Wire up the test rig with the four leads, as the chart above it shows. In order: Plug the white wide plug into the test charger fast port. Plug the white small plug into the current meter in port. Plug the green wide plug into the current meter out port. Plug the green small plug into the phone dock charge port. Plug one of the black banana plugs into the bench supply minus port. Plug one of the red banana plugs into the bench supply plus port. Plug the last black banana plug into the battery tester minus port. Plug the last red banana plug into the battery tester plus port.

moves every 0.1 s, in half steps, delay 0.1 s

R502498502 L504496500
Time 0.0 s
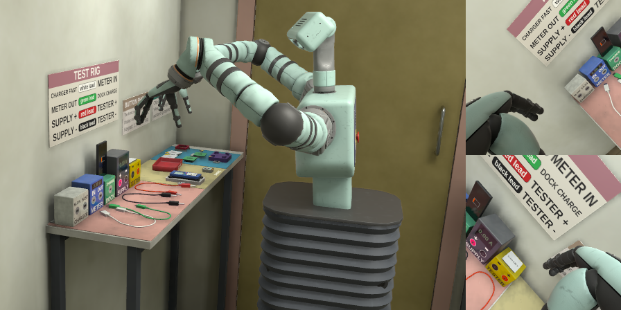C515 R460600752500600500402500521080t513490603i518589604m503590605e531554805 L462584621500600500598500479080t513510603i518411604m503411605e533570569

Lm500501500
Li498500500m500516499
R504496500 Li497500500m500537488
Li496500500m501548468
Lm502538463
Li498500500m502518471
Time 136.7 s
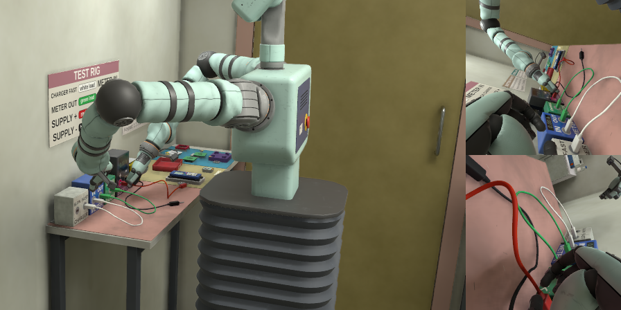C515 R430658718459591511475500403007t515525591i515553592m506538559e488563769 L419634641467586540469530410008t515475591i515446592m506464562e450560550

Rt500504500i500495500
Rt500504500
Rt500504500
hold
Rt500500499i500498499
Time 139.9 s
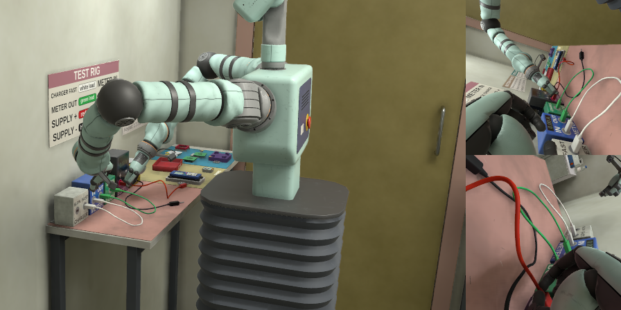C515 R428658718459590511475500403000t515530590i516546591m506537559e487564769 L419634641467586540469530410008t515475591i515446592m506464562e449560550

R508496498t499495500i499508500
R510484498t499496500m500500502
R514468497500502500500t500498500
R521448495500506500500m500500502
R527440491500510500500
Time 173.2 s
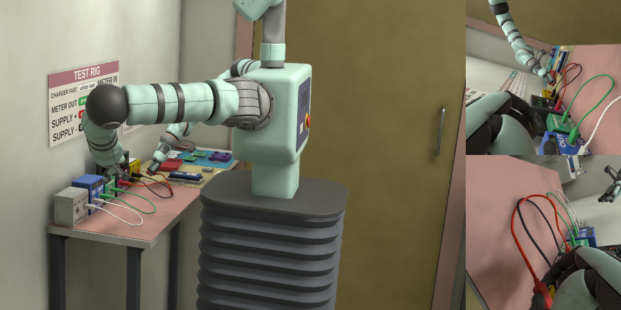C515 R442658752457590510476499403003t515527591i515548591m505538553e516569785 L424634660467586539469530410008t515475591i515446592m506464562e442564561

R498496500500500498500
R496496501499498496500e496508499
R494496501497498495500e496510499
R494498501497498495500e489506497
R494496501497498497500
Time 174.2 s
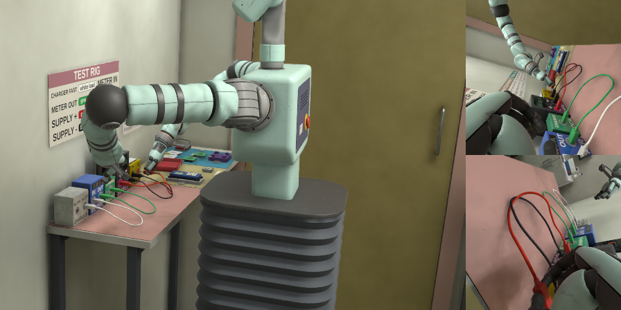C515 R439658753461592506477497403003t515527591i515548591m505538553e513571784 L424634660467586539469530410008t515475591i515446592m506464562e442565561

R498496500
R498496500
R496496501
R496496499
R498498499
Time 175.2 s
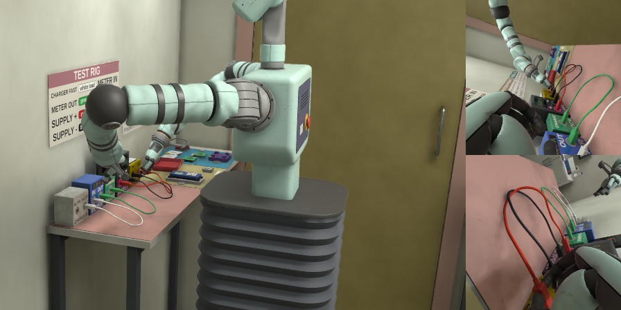C515 R436658753461592506477497403003t516527590i515548591m505538553e511572783 L424634660467586540469530410008t515475591i515446592m506464562e442565561

R494496501t500512493i502489493
R496496501t500514493i502488493
Rt500515492i502486491
Rt500516491
Rt501516491
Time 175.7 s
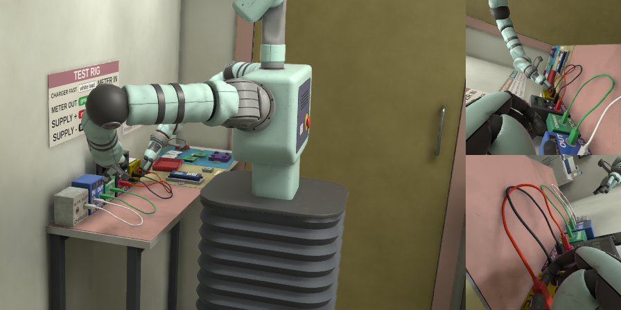C515 R435658754461592506477497403002t515528590i517548591m505538553e511572783 L424634660467586539469529410008t515475591i515446592m506464562e442565561

hold
hold
hold
hold
R501496498t501512494i501489493
R505496497t500504498i500496498
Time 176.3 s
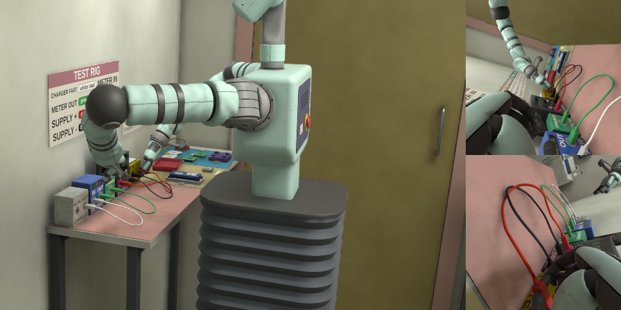C515 R435658754461592506477497403002t515528590i517548591m505538553e511572783 L424634660467586539469529410008t515475591i515446592m506464562e442565561

Rt500499500i500501500
Rt500498500
R509496496502500501500t500498500i500502500
R517496494505502503500t500498500i500502500
R521496493505504503500
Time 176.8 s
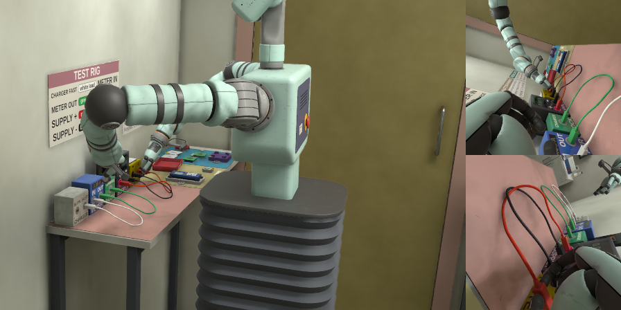C515 R436658753461592507477498403005t515526591i517550591m505538553e512571783 L424634660467586539469530410008t515475591i515446592m506464562e442565561

R519498493505504503500
R511498495t500501500i499502500m500500502
Rm500500505
Rm500498506
Ri499501500m500499506
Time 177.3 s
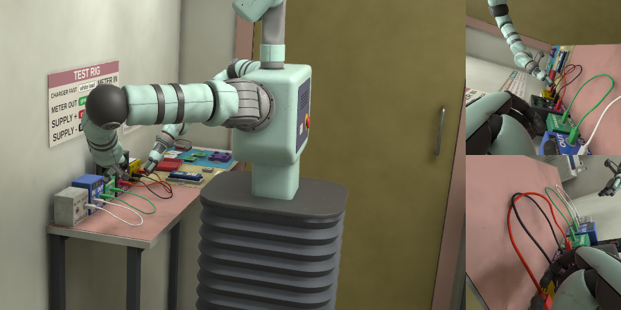C515 R439658752459591511475500403007t515525591i516552591m505537556e514570784 L424634660467586539469530410008t515475591i515446592m506464562e442565561

R502496500t500503500i500498500m500500506
Rt500505500i500495500
hold
hold
Rt499500500i499500500
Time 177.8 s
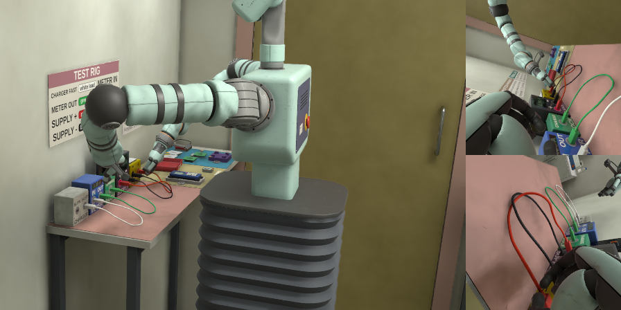C515 R439658753459591510475500403001t515529591i515549592m505537562e514570784 L424634660467586540469530410008t515475591i515446592m506464562e442565561

Rt500501498i500497498m500500499
Rt501507495i502492495m500500497
Rt502513492i503487492
Rt501512494i502489494m500500497
Rt501510495i501490495m500500497
Rt501509496i502491496
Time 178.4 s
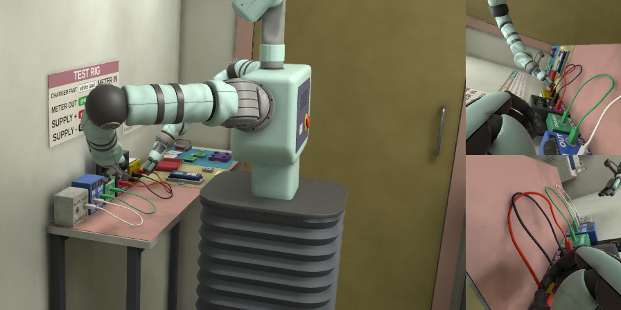C515 R439658753460591510475500403000t515532589i516545590m505537559e514570784 L424634660467586539469530410008t515475591i515446592m506464562e442565561

Rt501508496i501492496m500500497
Rt500507497i500494497
Rt501505498i501495498m500500497
Rt501503499i501497499
R498496500t500502499i500498499m500500498
R496496501t500502500
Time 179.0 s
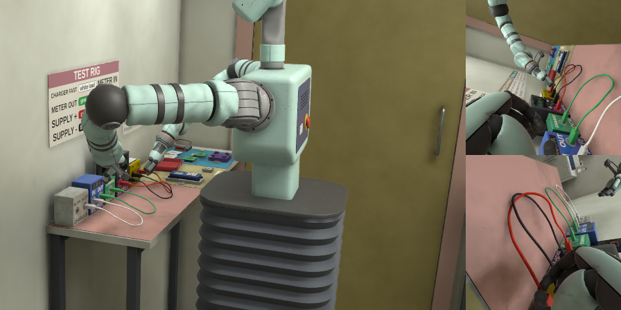C515 R439658753459591510475500403000t515531590i516545591m506537555e514570784 L424634660467586539469530410008t515475591i515446592m506464562e442565561

R496498499t500501500i500499500m500500501
R494498500m500500503
R492498502m500500504
R490498502t499501500i500499500m500500504
R490498502
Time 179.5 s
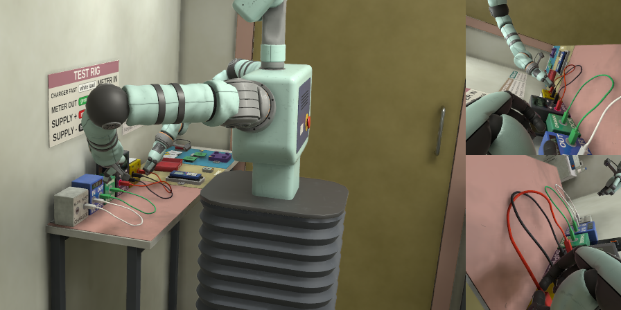C515 R438658753460591510475500403000t516531590i516546592m506537557e513570784 L424634660467586540469530410008t515475591i515446592m506464562e442565561

R490498502500502502500m500500502
R488500503m500500502
R488498503t499501500
R486498503
R486500503t499502500
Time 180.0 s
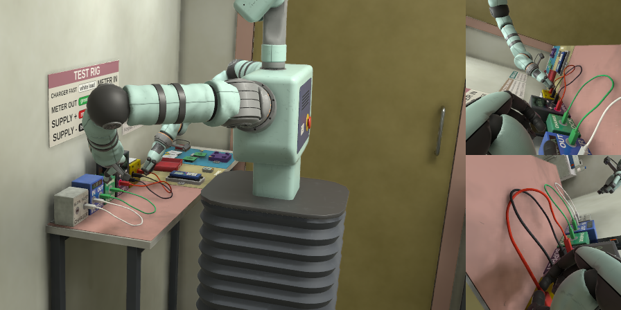C515 R437658753459591510475500403000t516530590i516545591m506537560e512571783 L425634660467586540469530410008t515475591i515446592m506464562e442565561

Ri500499500m500500499
Rt499503499i500498499m500500498
Rt499504499i500497499m500500497
hold
R488498503m500500498
R498496500t499502499i500499500m499500500
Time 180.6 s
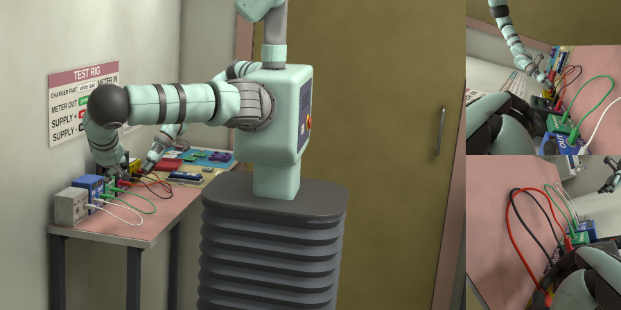C515 R437659753459591510475500403000t516530590i516545590m506537557e512571783 L425634660467586540469529410008t515475591i515446592m506464562e442565561

R506496499t498498500i499504501m500499503
R507498496t499496501i499508501m500500505
R507496496t499495501i499508501
R510484498m500500502
R514472497i500502500m500500501
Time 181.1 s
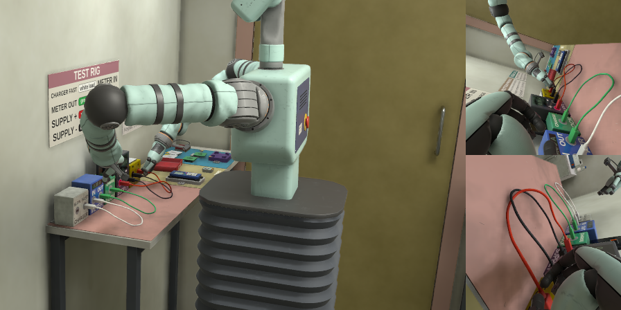C515 R438657753459591511474500403006t515526591i515553592m506537562e514569784 L424634660467586539469529410008t515475591i515446592m506464562e442565561

R519454493
R527440491
R540436488
R550442485
R547456488
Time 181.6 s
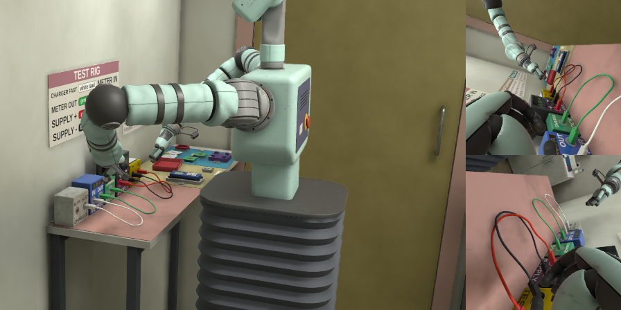C515 R447643750459590511474500403007t514525591i515553592m506536562e523556786 L424634660467586540469530410008t515475591i515446592m506464562e442565561

R535470491
R517484494
R505494497
hold
hold
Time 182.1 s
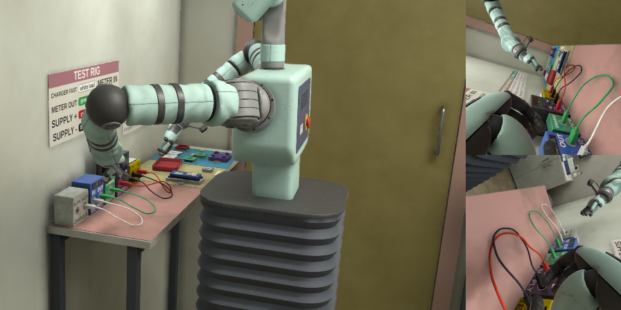C515 R451640749459591511474500403007t514525591i515553592m506536562e527553786 L424634660467586539469530410008t515475591i515446592m506464562e442565561

R513486501t500498500i499502500 L512490491t499503500i500497500
R528472503t499492500i499508500 L522480482t499508500i499492500
R544456503t499488500i498513499 L536468472t498513500i498487499
R557446504t498484503i498517503 L545462466t498514503i498483504
R562442507t499487506i499516507 L548458463t499515506i499485506
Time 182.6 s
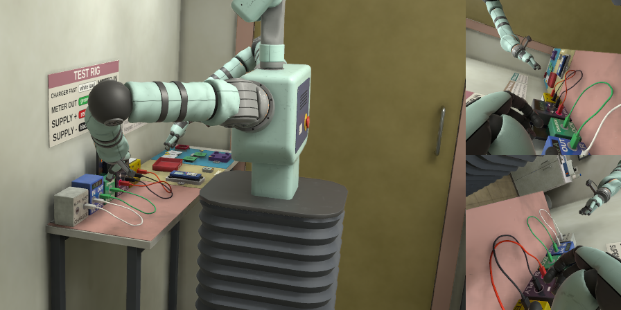C515 R460632750459590511474500403024t513514591i513565592m506536562e538548785 L431629655466586539469529410025t513486591i513434592m506464562e446560555

R558444508t499489505 L546460463
R545454505t500494503i500505503 L538468472i500496503
R530468503t500496502 L526478481t500503502
R515482502 L512488489
hold
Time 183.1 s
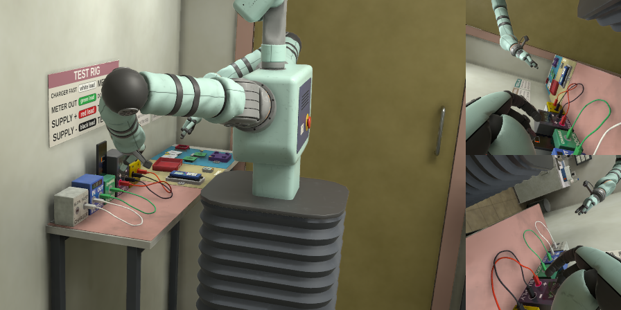C515 R470622752459590511474500403040t513503597i513576598m506536562e554545783 L439621648466585540469530410040t513497597i512424598m506464562e453554548

L500498500
hold
hold
hold
hold
